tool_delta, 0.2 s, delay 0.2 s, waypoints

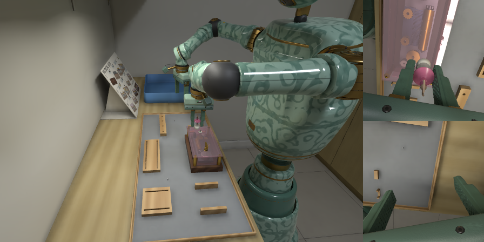R 10 431 1045, 0 100 0, -45 0 89, 88. L 76 441 761, 0 100 0, -100 0 -4, 26. Base. Camera 570, 1 49 87, 100 -3 0

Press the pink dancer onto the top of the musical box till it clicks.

R500499500 L482483501500500504490 B499500500
